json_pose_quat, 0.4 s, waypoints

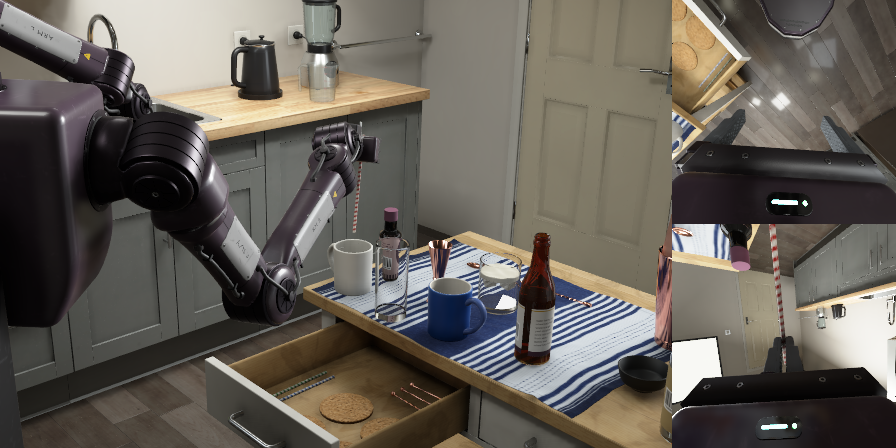R 733 -445 418, 93 -18 -33, 19 98 0, 5. L 510 -47 349, 0 0 -100, 0 100 0, 110. Camera -965 -513 882, 94 6 -34, 7 -100 1
{"right": {"position": [0.733, -0.445, 0.418], "rotation": [0.578, 0.079, 0.810, -0.053], "gripper": 0.005}, "left": {"position": [0.510, -0.047, 0.349], "rotation": [0.001, 0.000, -1.000, -0.001], "gripper": 0.110}}

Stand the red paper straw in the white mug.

{"right": {"position": [0.736, -0.445, 0.351], "rotation": [0.532, 0.082, 0.842, -0.048], "gripper": 0.006}}
